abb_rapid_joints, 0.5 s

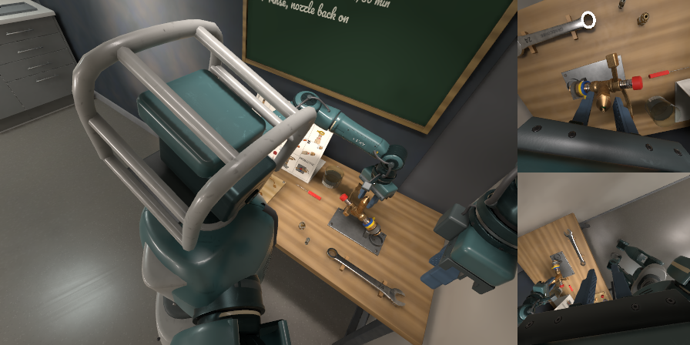R joints 142 37 -99 95 -46 109 -65, 358 -160 505, 1 0 -100, -80 -60 0, 28. L joints 100 31 -109 76 -78 79 57, 552 190 178, -1 0 -100, -26 96 0, 35. Torso joints 425. Base. Camera 53 -253 850, 15 66 -73, 99 -15 7
T_ROB_R: MoveAbsJ [142.0,36.9,-99.0,94.6,-46.5,108.6,-64.8], vmax, fine, tool0;
T_ROB_R: g_MoveTo 27.8;
T_ROB_L: MoveAbsJ [99.8,31.3,-109.1,75.9,-77.7,78.8,57.2], vmax, fine, tool0;
T_ROB_L: g_MoveTo 35.2;
Set_torso [425.4];
Set_base [0.0,0.0,0.0];

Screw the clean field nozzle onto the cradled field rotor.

T_ROB_R: MoveAbsJ [142.1,36.8,-98.9,94.6,-46.5,108.6,-64.8], vmax, fine, tool0;
T_ROB_L: MoveAbsJ [100.2,31.2,-109.8,75.9,-77.3,78.5,76.3], vmax, fine, tool0;
T_ROB_L: g_MoveTo 0.2;
Set_base [-0.2,0.2,0.0];
